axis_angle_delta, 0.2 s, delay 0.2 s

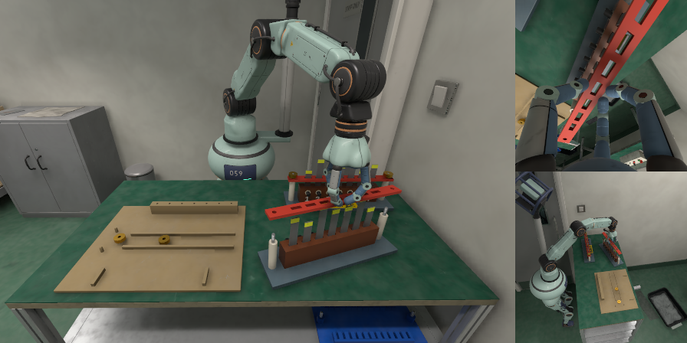R 593 262 186, 7 2 -100, 96 28 7, 24, tips 0 -29 147, 11 10 144, -11 10 144. Base. Camera 1039 66 493, -88 1 -47, 1 100 0

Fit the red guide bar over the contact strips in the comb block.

position: 0.0 0.0 -1.2; gripper: 0.9; thumb: 0.0 1.4 -0.5; index: 0.0 -0.9 -0.2; middle: 0.1 -1.1 -0.3
base: 0.0 0.0 0.0
